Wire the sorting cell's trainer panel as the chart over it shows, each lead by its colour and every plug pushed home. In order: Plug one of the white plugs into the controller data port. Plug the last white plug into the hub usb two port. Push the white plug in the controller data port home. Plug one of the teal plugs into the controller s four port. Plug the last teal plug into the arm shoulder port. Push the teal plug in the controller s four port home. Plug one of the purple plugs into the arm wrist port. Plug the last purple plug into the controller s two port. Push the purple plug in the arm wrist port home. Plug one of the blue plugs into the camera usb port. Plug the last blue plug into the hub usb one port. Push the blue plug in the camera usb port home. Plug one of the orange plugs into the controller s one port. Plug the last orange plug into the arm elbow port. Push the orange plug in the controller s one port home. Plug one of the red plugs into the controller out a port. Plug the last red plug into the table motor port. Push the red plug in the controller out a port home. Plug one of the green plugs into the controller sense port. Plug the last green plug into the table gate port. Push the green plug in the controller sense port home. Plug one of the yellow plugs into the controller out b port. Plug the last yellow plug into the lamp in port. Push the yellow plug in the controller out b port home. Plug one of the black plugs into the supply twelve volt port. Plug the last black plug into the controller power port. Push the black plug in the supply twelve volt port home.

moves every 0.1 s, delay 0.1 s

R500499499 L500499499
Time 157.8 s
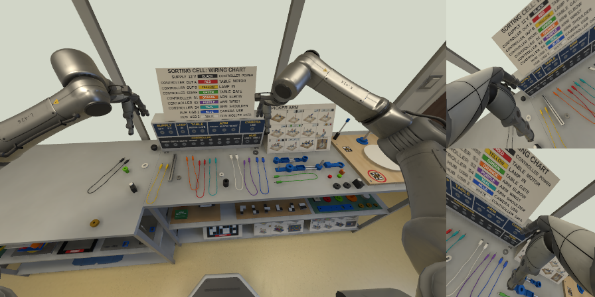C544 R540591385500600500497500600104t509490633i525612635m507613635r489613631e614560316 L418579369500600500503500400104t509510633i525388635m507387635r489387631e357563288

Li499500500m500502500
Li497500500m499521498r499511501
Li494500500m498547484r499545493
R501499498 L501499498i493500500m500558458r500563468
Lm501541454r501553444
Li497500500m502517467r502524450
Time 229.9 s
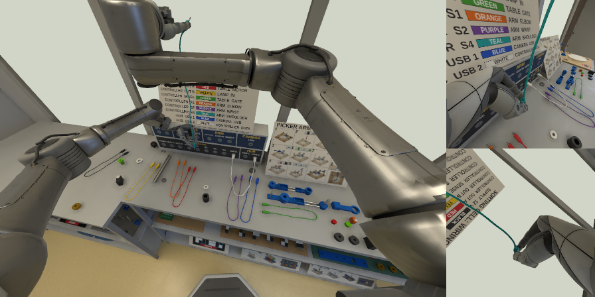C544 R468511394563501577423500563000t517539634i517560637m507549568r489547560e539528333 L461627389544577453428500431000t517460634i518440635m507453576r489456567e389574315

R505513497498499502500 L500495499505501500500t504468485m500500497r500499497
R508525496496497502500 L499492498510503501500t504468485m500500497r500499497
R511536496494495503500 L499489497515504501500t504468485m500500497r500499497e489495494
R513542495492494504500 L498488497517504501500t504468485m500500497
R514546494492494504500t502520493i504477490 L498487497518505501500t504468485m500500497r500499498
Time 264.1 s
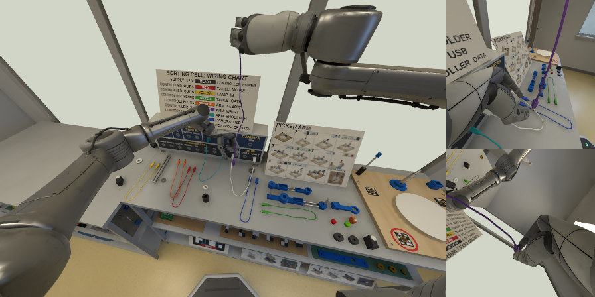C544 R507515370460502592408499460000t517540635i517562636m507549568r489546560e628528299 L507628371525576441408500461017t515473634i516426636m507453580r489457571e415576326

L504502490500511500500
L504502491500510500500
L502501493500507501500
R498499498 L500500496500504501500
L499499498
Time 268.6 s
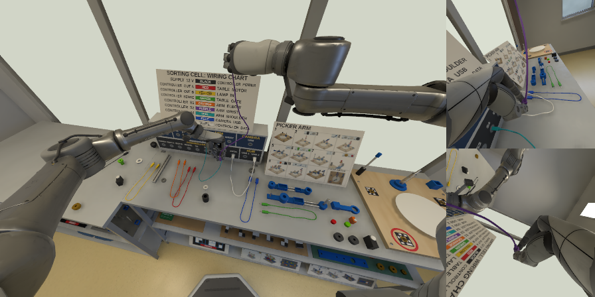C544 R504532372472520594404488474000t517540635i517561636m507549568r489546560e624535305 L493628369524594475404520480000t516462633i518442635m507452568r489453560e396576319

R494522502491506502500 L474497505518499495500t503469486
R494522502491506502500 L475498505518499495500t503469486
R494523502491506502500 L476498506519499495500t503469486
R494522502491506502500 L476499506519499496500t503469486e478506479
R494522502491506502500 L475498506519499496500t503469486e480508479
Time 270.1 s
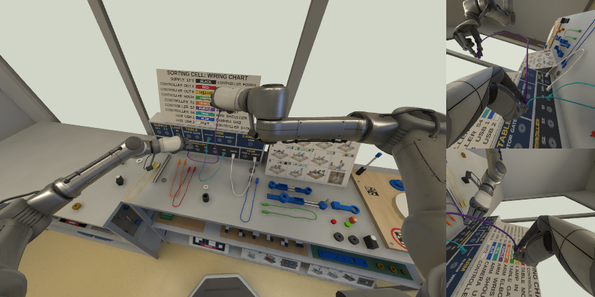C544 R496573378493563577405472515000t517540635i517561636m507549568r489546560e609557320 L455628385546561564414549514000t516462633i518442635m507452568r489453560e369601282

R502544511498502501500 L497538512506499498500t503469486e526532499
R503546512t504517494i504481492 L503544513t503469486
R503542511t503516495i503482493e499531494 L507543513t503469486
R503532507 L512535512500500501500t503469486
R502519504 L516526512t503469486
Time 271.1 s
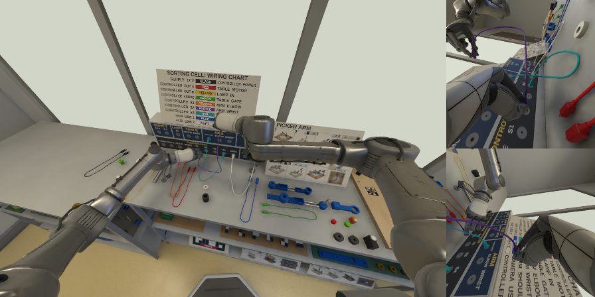C544 R497597384494564576406471517000t517539635i517561636m507549568r489546560e607575317 L466656398546557568415550517000t516462633i518442635m507452568r489453560e393619289

L510503504t503469486
L505501502t503469486
L502499500t503469486
Lt503469486
Lt503469486
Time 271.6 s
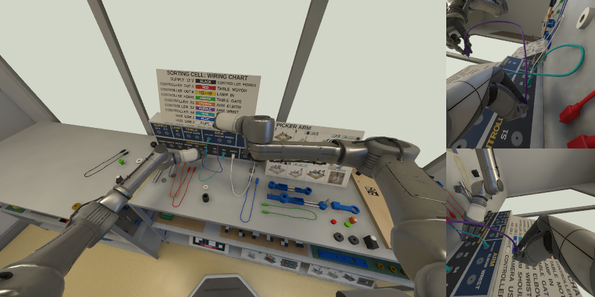C544 R497597384494564576406471517000t517539635i517561636m507549568r489546560e607575317 L470658400546557568415549516000t516462633i518442635m507452568r489453560e398619291

Lt503469486
Lt503469486
R501499499 Lt503469486
R502499500 L501499499t503469486
Lt503469486
Lt503469486
Lt503469486
L500498499t503469486
Lt503469486
Rt504517494i503484494 Lt503469486
Lt503469486
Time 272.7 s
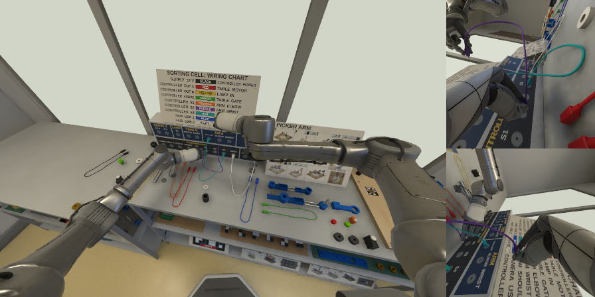C544 R497597385494564576406471517000t517539635i517561636m507549568r489546560e608575317 L470658400546557568415549516000t516462633i518442635m507452568r489453560e398619292

L500499500t503469486
L500500505t503469486
L500500508t503469486e510495512
L501500508t503469486e510495512
L501500506500500500500t503469486e508496510
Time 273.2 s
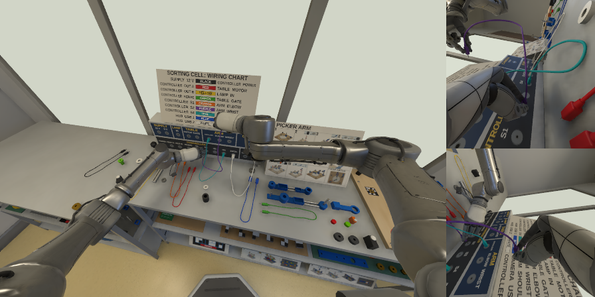C544 R497597385494564576406471517000t517540635i518561636m507549568r489546560e607575317 L470658402546557568415550516000t516462633i518442635m507452568r489453560e400618294

L501499505t503469486
L500498505t503469486
L500499506t503469486
L501500506t503469486
Lt503469486
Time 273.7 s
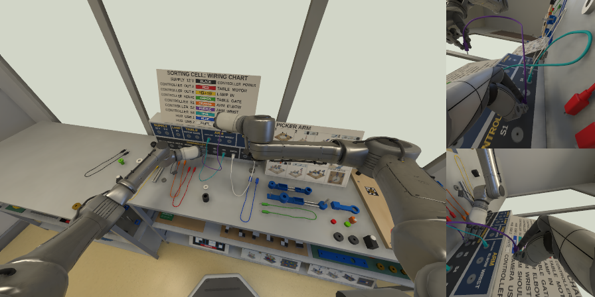C544 R497597385494564576406471517000t517540635i518561636m507549568r489546560e608575317 L470658405547557567415550517000t517462633i518442635m507452568r489453560e402617297

Rt504516494 L500499503t503469486
Rt504516494 Lt503469486
Rt504516494 Lt503469486
Rt504516495 Lt503469486
Rt504516495 Lt503469486
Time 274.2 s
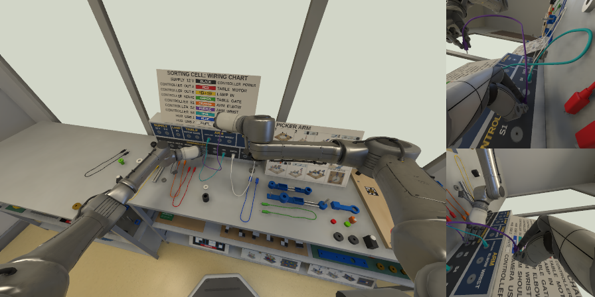C544 R497597385494564576406471517000t517540634i518561636m507549568r489546560e607575317 L470659406547557567415550517000t517462633i518442635m507452568r489453560e403617298

Rt505516495 L500499504501500500500t503469486
Rt505517494 L499499507503504499500t503469486
Rt505517494 L500500509504507499500t503469486
Rt505517494 L501500509504506499500t503470487
Rt505516494 L501500508503504500500t503470487
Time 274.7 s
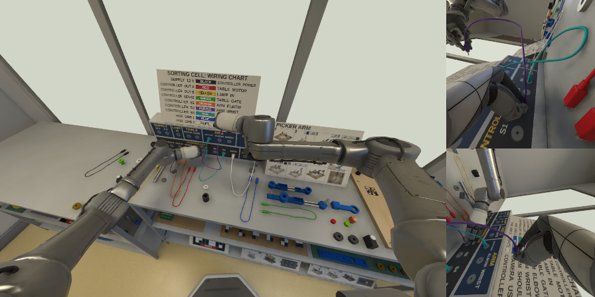C544 R497597385494564576406471517000t517540635i518561636m507549568r489546560e607575318 L471659407552554566417550524000t517462633i518442635m507452568r489453560e408615302

Rt505516494 L500499507503503500500t503470487
Rt505516495 L500499507502503500500t503471487
Rt505516495 L501499507502503500500t503471487i506533482
Rt505516495 L501499508502502500500t503471487
Rt505517495 L502499508501499500500t503472487
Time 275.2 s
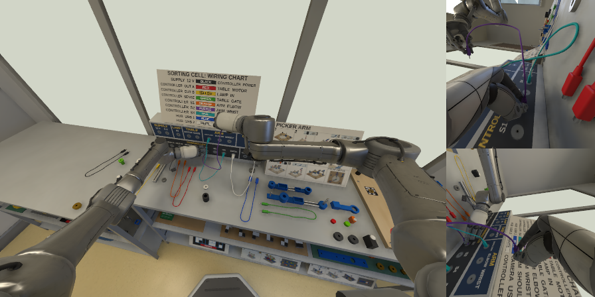C544 R497596385494564576406471517000t517540635i518561636m507549568r489546560e607575318 L470659408556552564419550531000t517461633i518441636m507452568r489453560e410613306

Rt505517494 L503498508499497501500t503472488
Rt505517494 L502498506499495501500t503473488
Rt505517494 L502497503499495501500t502479492i504527488
Rt505516494 Lt501493498i501509497
Rt505516494 L502498504t500500499i500499500
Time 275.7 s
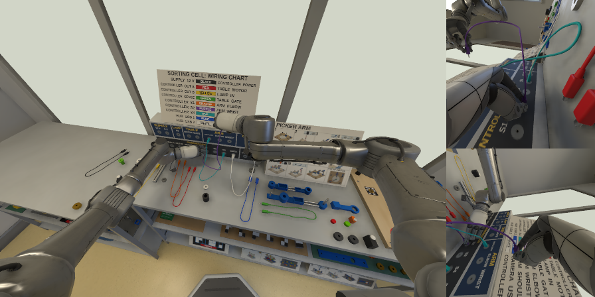C544 R497597385494564576406471517000t517540635i518561636m507549568r489546560e608575318 L470659408553554566417549527000t517460632i518440636m507452568r489453560e409615303

Rt505516494 Lt500500499
Rt505516495 Lt500501500
Rt505516495 Li500500499
Rt505516495 Lt500503500i500498499
Rt506517494 Lt499509501i499492499m500501503r500501503
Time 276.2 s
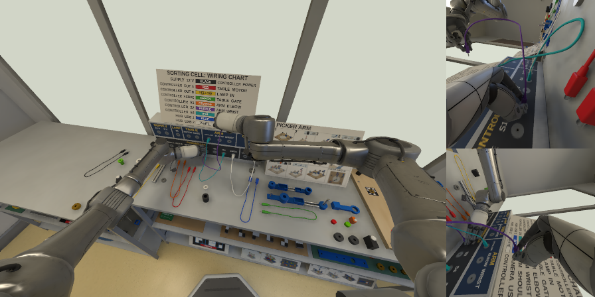C544 R497597385494564576406471517000t517540635i518561636m507549568r489546560e608575317 L470659408552554566417549526001t517461632i518437636m507452568r489453560e408615302

Rt506517494 Lt497515502i498487499m500503505r500503506
Rt506517494 Lt497517503i498491500m500501508r500503507
Rt506516495 Lt497519503i499497500m500500507r500502507
Rt506516495 Lt497519503m499499506
Rt506516495 L499499501500499500500t497518502m499500502r500500503
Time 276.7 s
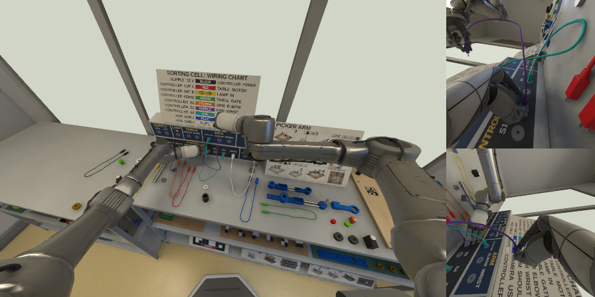C544 R497597385494564576406471517000t517540634i518561636m507549568r489546560e607575317 L471658408553554566417549526012t516468632i516425635m507453576r489457568e408615302

Rt506517494 L500499500497495500500t497518502m500500502r500500502
Rt506517494 L501498498496492501500t497517502m500500502
Rt506517494 L500498497497493501500
Rt506516494 Lt499507501
Rt506516494 Lt501498500
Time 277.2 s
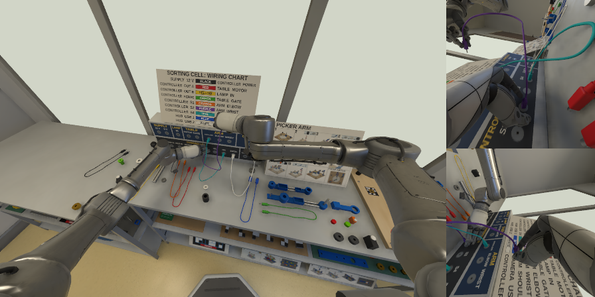C544 R497597385494564576406471517000t517540635i518561636m507549568r489546560e607575317 L471658407547557568415550517030t513486635i516426635m507454580r489457571e404617298

Rt506516495 L501498498t502489499
Rt506516495 Lt502486499
Rt506516495 L500498498t502489499
Rt506517494 L498496496t501494500e497496502
Rt506517494 L496493493
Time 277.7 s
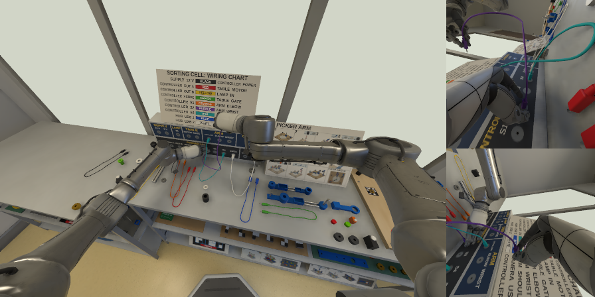C544 R497597385494564576406471517000t517540635i518561636m507549568r489546560e607575317 L471658406546557568415550516018t515474634i516426635m507453580r489457571e403617297

R499500498t506517494 L493487488
R499501498t506516495 L491481484t500499500
R498506498t506516495 L488473483
R496513499t506516495 L488464484
R494521500t507517494 L488456487e469481495
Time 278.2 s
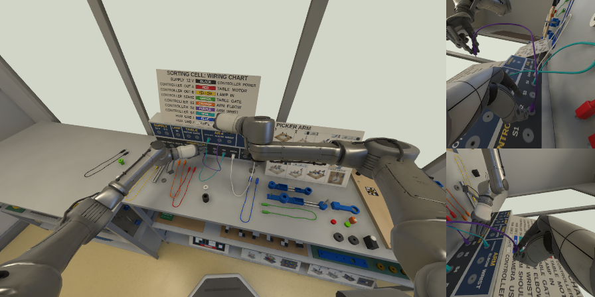C544 R497598385494564576406471517000t517540635i518561636m507549568r489546560e607576317 L467651401546557568415549516016t515472634i516426635m507453580r489457571e393616292

R493526500t507517494 L489451490e470475499
R492532499t507517494 L490451492
R492537499t507516494 L492454492
R493540500t507516494 L493461494
R495539502t507516495 L495469495
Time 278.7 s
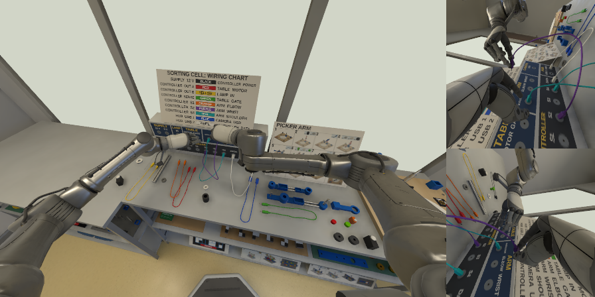C544 R493613385494565576406472517000t517540634i518561636m507549568r489546560e602589315 L461628396546557568415549516016t515472634i516426635m507453580r489457571e378604290

R503533505t507516495 L497479496
R511524508t507516495 L499487498e496492503
R518516510t507517495 L500493499e499495503
R521512510t507517495
R521509510t507517494
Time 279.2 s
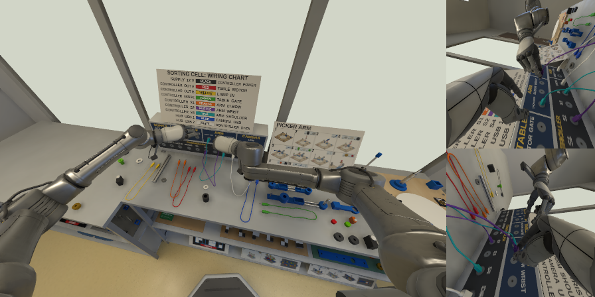C544 R496629389494564576406471517000t517540635i518561636m507549568r489546560e602600308 L459618395546557568415550516016t515472634i516426635m507453580r489457571e373598290

R520509509t507516494 L501500498
R515506507t507516494
R511504505t507516494
Rt507516494
R502500500t507516495
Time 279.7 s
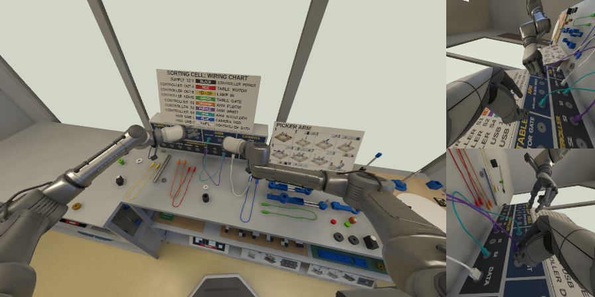C544 R504633393494564576406471517000t517540634i518561636m507549568r489546560e605600306 L459618395546557568415550516016t515472634i516426635m507453580r489457571e373598290

Rt507516495
Rt507516495
Rt507517495
R501499499t507516494
R502499501499499500500t507516494
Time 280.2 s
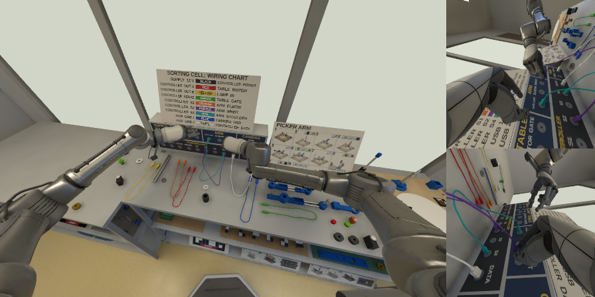C544 R504633393494564576406471517000t517540635i518561636m507549568r489546560e605601306 L459618395546557568415550516016t515472634i516426635m507453580r489457571e373598290

R504498504499498500500t508516494
R503498506500498500500t508516495
R502499506t508516495
R501499505t508516495
R501499503t508516495
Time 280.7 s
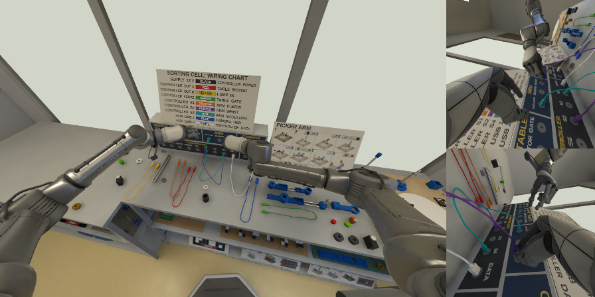C544 R505633396492565576405472515000t517540634i518561636m507549568r489546560e605598307 L459618395546557568415550516016t515472634i516426635m507453580r489457571e373598290

R502500503t508516495
R502500503t508518494i503482493
Rt508521492i503478491
Rt509524490i504475489
Rt509527488i504472486
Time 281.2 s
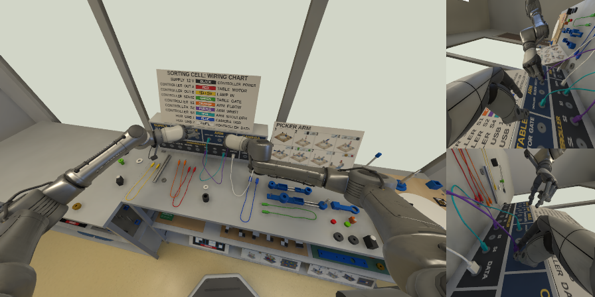C544 R506633398492565576405472515000t517540634i519561636m507549568r489546560e605598308 L459618395546557568415550516016t515472634i516426635m507453580r489457571e373598290

Rt509530486i506469484
Rt509533484i507467482
Rt509533485i507467483
R501499503t509533485
R501499504t509533484
R502500505t509533484
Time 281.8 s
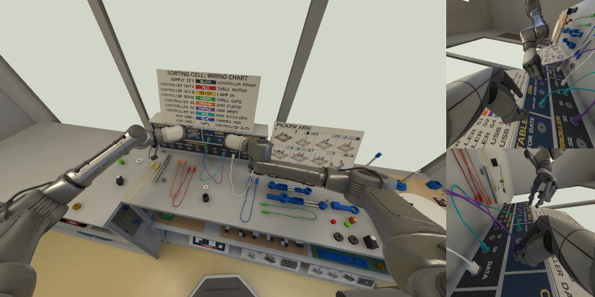C544 R506633398492565576405472515000t517541634i517561636m507549568r489546560e605598308 L459618395546557568415550516016t515472634i516426635m507453580r489457571e373598290

R502500504t509533484
R502500504500500500500t509533485
R502500503t509532485
R502500502t509532485
R501500501t507527488i505473487
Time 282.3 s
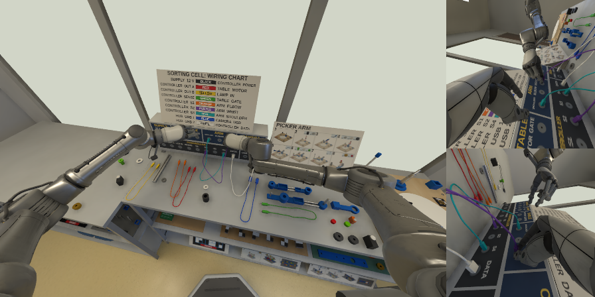C544 R506633399492565576405471515000t517541634i517561636m507549568r489546560e605598309 L459618395546557568415550516016t515472634i516426635m507453580r489457571e373598290

R501499500t503511497i502489497
Rt500499500i499500500
Ri499500500
Rt500499500i500500499
Ri500500499
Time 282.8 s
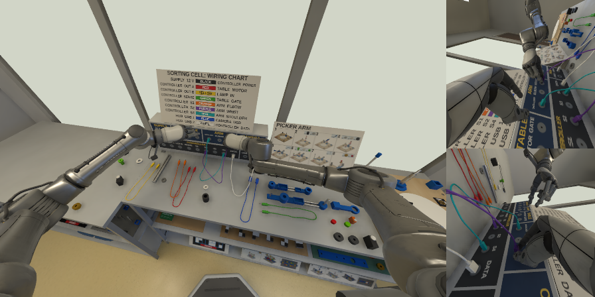C544 R506633398492565576405472515001t517539635i517563636m507549568r489546560e605598308 L459618395546557568415550516016t515472634i516426635m507453580r489457571e373598290

Rt500498499i500502499
Rt499495499i499505499m500500502r500499503
Rm500498507r500498506
Ri500502500m500499505r500497507
R500500499t500500501m500499507r500498507
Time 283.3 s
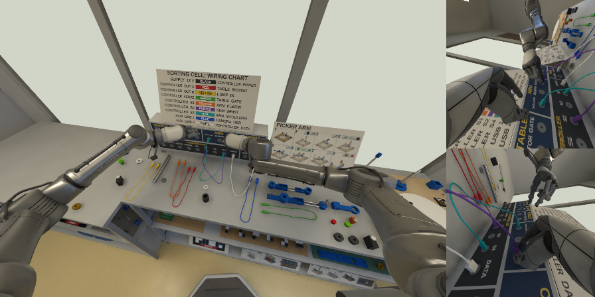C544 R506633399492565576405472515007t516535634i517567635m507549570r489545563e605598308 L459618395546557568415550516016t515472634i516426635m507453580r489457571e373598290

R499501497500501500500m499501504
R498502496m499500502r500500503
R499501496500501500500m500500502
Rm500500502r500500501
hold
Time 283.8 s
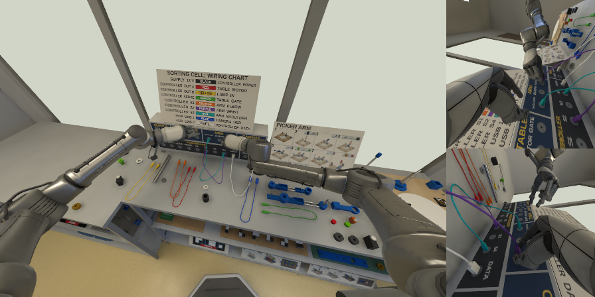C544 R506634398493565576405472516007t516535635i517567635m507548577r489543571e604599307 L459618395546557568415550516016t515472634i516426635m507453580r489457571e373598290

Rt500502500m500499502
Rt501506500i500496501m500499502
Ri500496500
Rt501506500i500495500
Rt500501500i500493500
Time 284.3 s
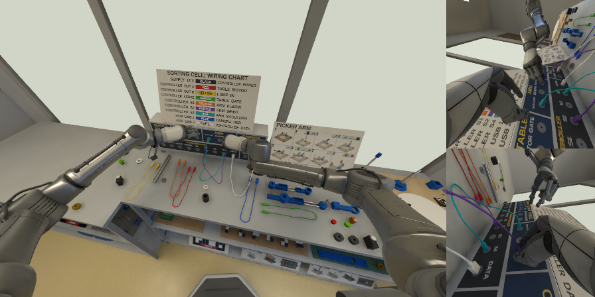C544 R506634398493565576405472516000t517539635i517564636m507547580r489543571e604599307 L459618395546557568415550516016t515472634i516426635m507453580r489457571e373598290

Rt501506498i501493498
Rt502519492i503481492m500500497r500501498
Rt504532485i506472485r500500497
Rt504535483i506469483m500500496r500500497
R501499500500498500500t504534484m500500497r500500497
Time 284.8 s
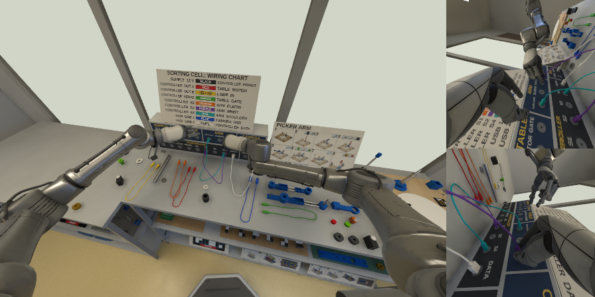C544 R506634398493565576405472516000t517541634i517561635m507547578r489544569e604599307 L459618395546557568415550516016t515472634i516426635m507453580r489457571e373598290

R502499502501497500500t504533484m500500497r500500497
R503499504502495500500t504533484m500500497r500500497
R504500506502494500500t504533484m500500497r500501497
R504500507502494500500t504533485m500500497r500501497
R503500507501496500500t504532485m500500497r500501497
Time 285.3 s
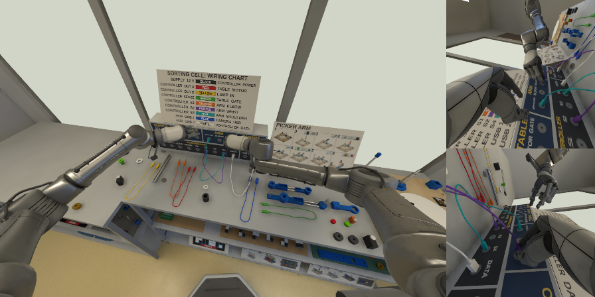C544 R506634399487563576404471507000t517542634i518562635m507547572r489544563e606597308 L459618395546557568415550516016t515472634i516426635m507453580r489457571e373598291

R503500507501496500500t504532485m500500497r500501497
R503499507501497499500t504532485m500500497
R503499507502497499500t504531485m500501498r500501499
R502500507502497500500t504531485m500501498r500501499
R501499506501499500500t504531485
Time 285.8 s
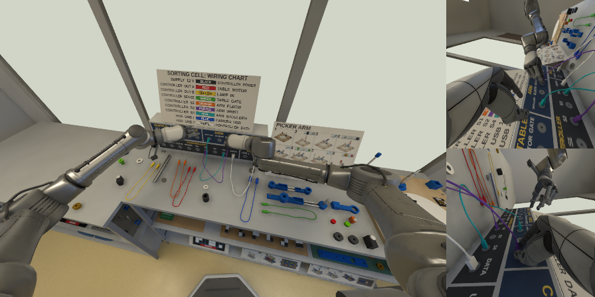C544 R507634400483562576404472501000t517542634i518563636m507548569r489546561e606596309 L459618395546557568415550516016t515472634i516426635m507453580r489457571e373598290

R501499506500502500500t504530485i506467483
R500498504499504500500t504530486
R499498502499505500500t503524490i505473488
Rt501510497i502489497
R500499502t500500499i501500500
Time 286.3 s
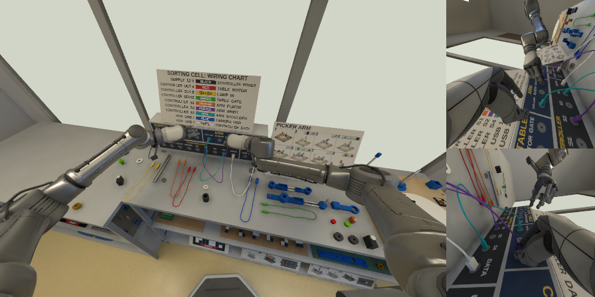C544 R506634400486564576404472506000t517542634i517563635m507548568r489546560e606596309 L459618395546557568415550516016t515472634i516426635m507453580r489457571e373598290

R501499502501501500500t500500499i501501500
Ri500501500
Rt500499500
R500498500500500500500t500498500i500502499
Rt499492500i500506499m500500502r500499503
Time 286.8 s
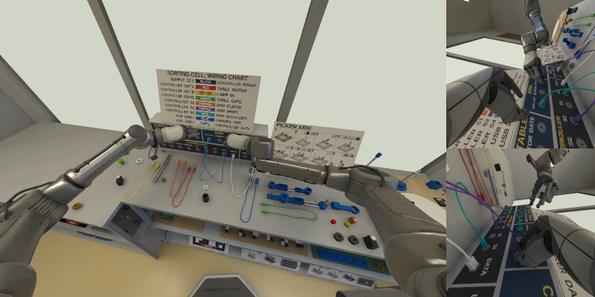C544 R507634400487563576404472507000t517541633i517565636m507548568r489546560e606597308 L459618395546557568415550516016t515472634i516426635m507453580r489457571e373598290

Rt498486501i499510499m500497505r500498506
Rt498484501i499507500m500499508r500497507
Rt497484502i499502501r500498507
Rt498486502m500501507r500500505
Rt498488502i500499500m500500502
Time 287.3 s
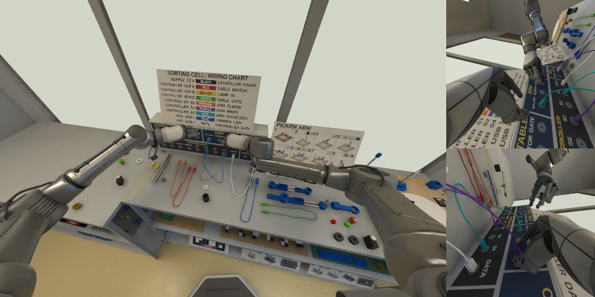C544 R506634400487563576404472507014t515530633i517574636m507547576r489543568e606597309 L460618395546557568415550516016t515472634i516426635m507453580r489457571e373598290

R501500500499505500500t498489502m500500502r500500502
R500500498498509501500t498489502m500500502
R499499498498508501500
R500499498
Rt501504500
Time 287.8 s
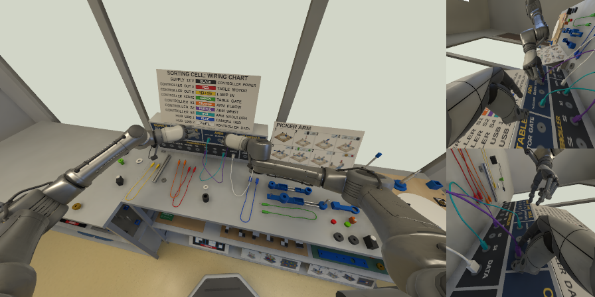C544 R506634399493565575406471517024t513519635i517573635m507547580r489543571e604599308 L459618395546557568415550516016t515472634i516426635m507453580r489457571e373598290

Rt501507499
Rt501508499
R500496496t501505499
R500493492
R500487487e507490502
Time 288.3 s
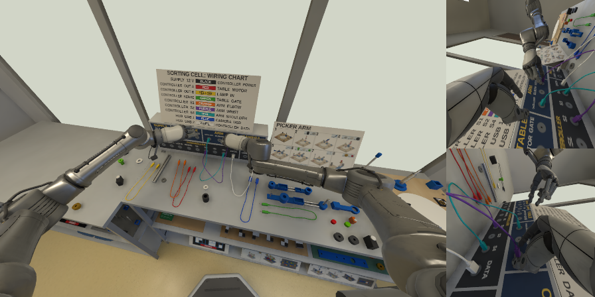C544 R506633398493565575406471516017t515527634i517573635m507547580r489543571e604599308 L459618395546557568415550516016t515472634i516426635m507453580r489457571e373598290

R500481482501500500500t500501500
R498472478
R497466477500500500500t500498500i500502500 L502499498500500501500t500498500
R501463479497501500500t499497500i499503500 L509500495500500502500
R506465482493501501500 L519501492501501503500t501491498i501507499m500500499r500500499
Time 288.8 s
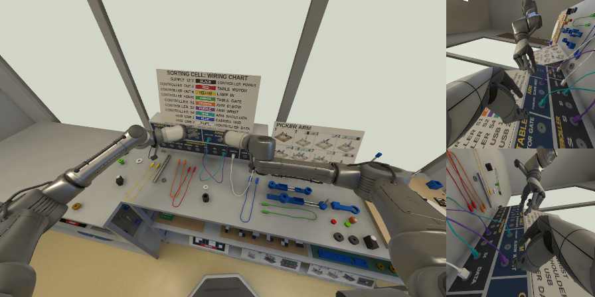C544 R505620389493565576406471517017t515527634i517574635m507547580r489543571e610592308 L460618394546558568414549516015t515471634i516426635m507453580r489457571e373598290

R513468487489501503500 L531503487501502505500t500499500i500502500m500499500r500499500
R519472492486502505500i500501500 L542505483501502507500t500496499i500503499r500500499
R523475495483503505500 L548505480502502509500t499504501i499499501r500500501
R525477496482502505500 L551505478502503509500m500500501
R525477496482502506500 L552505477502503509500
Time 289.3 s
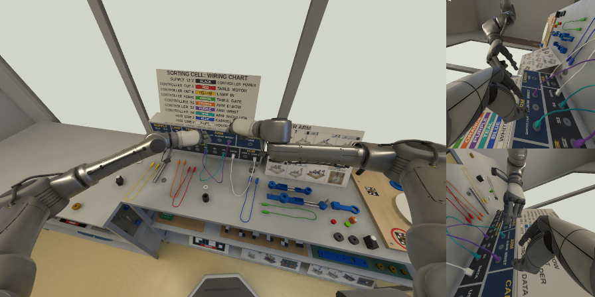C544 R513607383491580559409470527021t514525634i516577635m507547580r489543571e619571309 L478621387541561567410538520011t516468634i516429635m507453580r489457571e374592296

R524478496482503506500 L552506477502503508500
R524478496481503505500 L551506478502502508500
R524478496481502505500e505437493 L551505479502502508500
R525478496481502505500 L551506479502503509500
R526479497482503505500 L550506478503503509500
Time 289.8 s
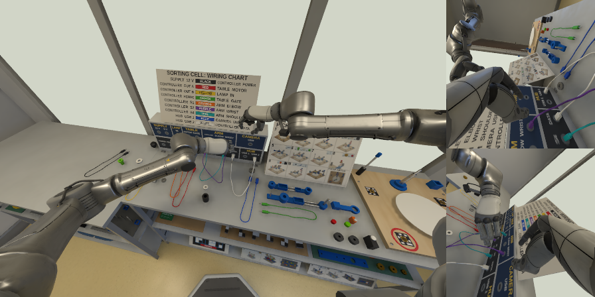C544 R525596381484593532413471540021t514525634i516577635m507547580r489543571e626544305 L505625376535566567406524526013t515470634i516429636m507453580r489456572e391605301

R525479497482504505500 L550506478502503509500
R524479496482503504500 L550506478502503508500
R522479495481502504500 L550506479502503508500
R522480495481502505500 L548508479502502508500e548508508
R520482496483502505500 L541512482501502507500e542508504
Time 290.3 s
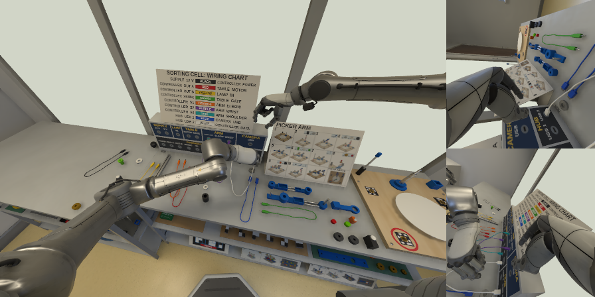C544 R539585378474597500419478554021t514525634i516577635m507547580r489543571e628526298 L533629365527568568405506532013t515470634i516429636m507453580r489456572e418613307

R517485496486501503500 L531518486501502506500
R512489496489501502500 L518526491
R508491497491501502500 L507534495
R506493498493501501500 L501538497
R506493498494500501500 L499539498
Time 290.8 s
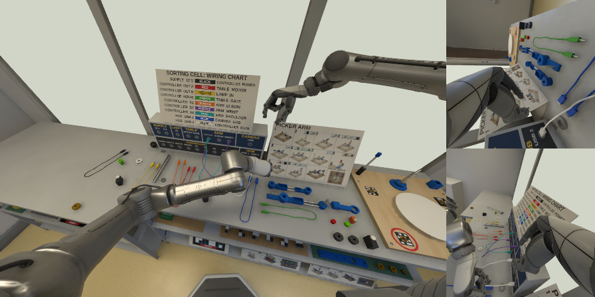C544 R546580376469594484421484559021t514525634i516577635m507547580r489543571e628526297 L542642361524569568406501533013t515470634i516429636m507453580r489456572e427618305

R506494498494500501500 L499537499
R506494498495500502500 L499535499
R504495498496501501500 L500527498
R503497498 L499518498
R500498498499500500500 L499508498
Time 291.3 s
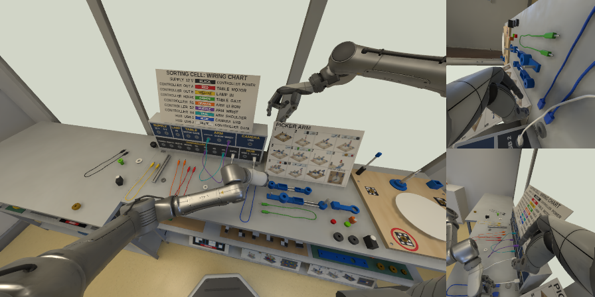C544 R549577376466591476422487561021t514525634i516577635m507547580r489543571e628527297 L543659361525569568406501533013t515470634i516429636m507453580r489456572e429624299

L498502499
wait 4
L499499499
R498499498
hold
hold
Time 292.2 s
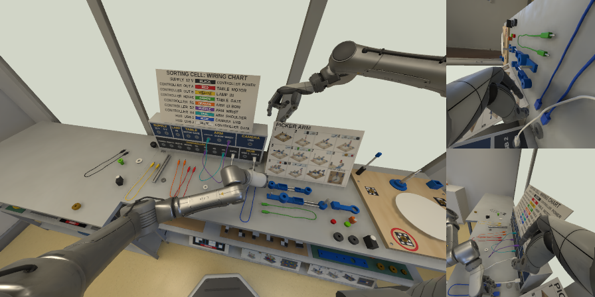C544 R549577375466591475422487561021t514525634i516577635m507547580r489543571e628527298 L542661361525569568406501533013t515470634i516429636m507453580r489456572e429625298

hold
L499504501501500501500
L500509503
L501514504
L501517505500500501500
L500517504
